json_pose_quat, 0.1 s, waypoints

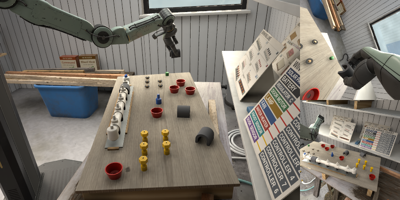R 847 199 904, 41 -1 -91, 5 100 1, 35, tips 19 29 148, 30 83 149, 8 82 150, -14 52 67. Base. Camera 396 -1098 1264, 19 88 -44, 97 -24 -7
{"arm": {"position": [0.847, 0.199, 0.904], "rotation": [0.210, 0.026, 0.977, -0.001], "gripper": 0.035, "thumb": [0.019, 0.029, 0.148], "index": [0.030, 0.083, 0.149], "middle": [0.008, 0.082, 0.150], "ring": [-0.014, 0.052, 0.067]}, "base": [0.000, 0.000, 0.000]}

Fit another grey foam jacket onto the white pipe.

{"arm": {"position": [0.814, 0.179, 0.903], "rotation": [0.209, 0.071, 0.975, -0.009], "gripper": 0.020, "thumb": [0.021, 0.039, 0.146], "index": [0.030, 0.078, 0.148], "middle": [0.008, 0.078, 0.148]}}
